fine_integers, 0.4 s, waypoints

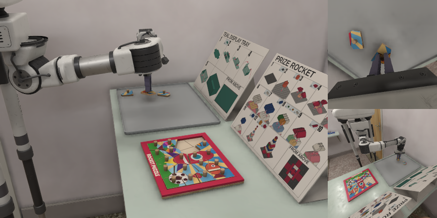R 641 273 60, 0 0 -100, -40 -92 0, 11. Base. Camera 472 -994 526, 17 90 -41, 98 -19 -2
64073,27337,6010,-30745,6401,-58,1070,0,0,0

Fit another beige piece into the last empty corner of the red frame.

67422,12962,7234,-31424,-692,-48,0,-2,-8,0
